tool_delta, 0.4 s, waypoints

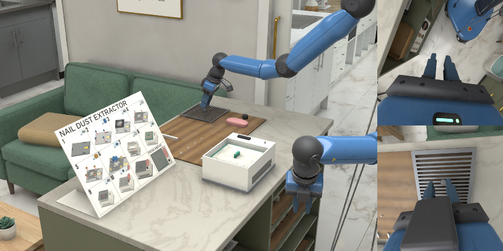R 62 802 2056, -30 94 14, 42 0 91, 31. L 305 760 1141, 8 95 30, 98 -1 -22, 22. Base. Camera 864, -1 40 91, 100 2 0

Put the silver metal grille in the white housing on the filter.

R501502500500500500500 L499500500501499500500 B500500500
